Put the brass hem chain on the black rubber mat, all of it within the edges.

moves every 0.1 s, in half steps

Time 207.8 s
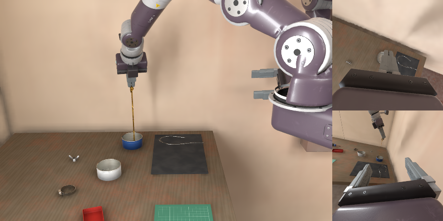C521 R569583524402507517512459590094e620515536 L466583531490582556598500519001e512493461

hold
hold
hold
hold
hold
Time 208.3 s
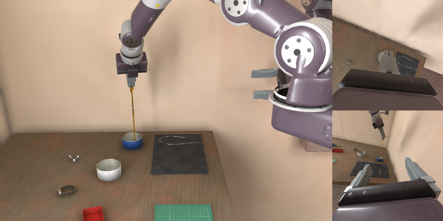C521 R569583524402507517512459590094e620515536 L466583531490582556598500519001e512493461

L501484499
L501466499
L501438499501500501500
L503416497
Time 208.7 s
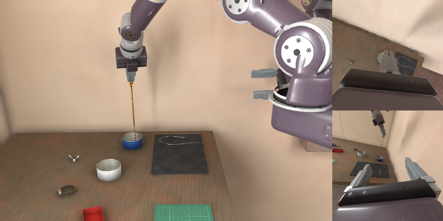C521 R569583524402507517512459590094e620515536 L466576532489582557598500519001e514489460

L507404495503500500500
L510398495
L516400491503502500500
L525406484
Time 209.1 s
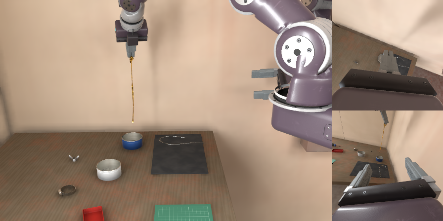C521 R569583524402507517512459590094e620515536 L468555530489580558598500519001e520477454

L534426480
L544450475499502499500
L553474470499504499500
L562490464499504499500
